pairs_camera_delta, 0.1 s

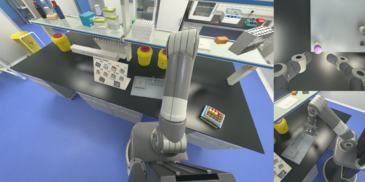R 353 27 926, 1 50 86, 18 -85 49, 32, tips 0 -29 176, 30 125 157, 0 27 178, -30 125 157. Base. Camera 892, 0 -56 -83

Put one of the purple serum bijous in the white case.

position x=+0 y=+7 z=+11 grip=-1 thumb thumb_x=+0 thumb_y=+0 thumb_z=+0 index index_x=+0 index_y=+0 index_z=+0 middle middle_x=+0 middle_y=+0 middle_z=+0 ring ring_x=+0 ring_y=+0 ring_z=+0 | base forward=+0 left=+0 turn_left=+0.0
